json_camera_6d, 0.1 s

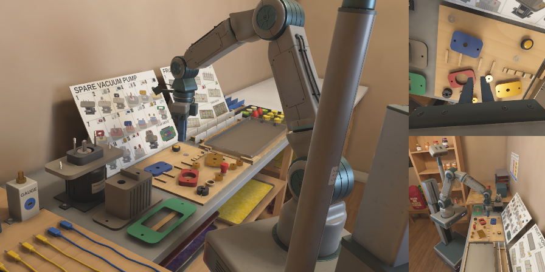R -72 2 1203, -6 94 33, 19 -31 93, 14. Base. Camera 563, 9 -93 -35
{"arm": {"position": [-0.072, 0.002, 1.203], "rotation": [-0.980, -0.115, 0.164, 0.192, -0.312, 0.930], "gripper": 0.014}, "base": [0.000, 0.000, 0.000]}

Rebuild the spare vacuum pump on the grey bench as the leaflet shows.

{"arm": {"position": [-0.030, 0.018, 1.241], "rotation": [-0.989, -0.092, 0.117, 0.140, -0.313, 0.939], "gripper": 0.014}, "base": [0.000, 0.000, 0.000]}
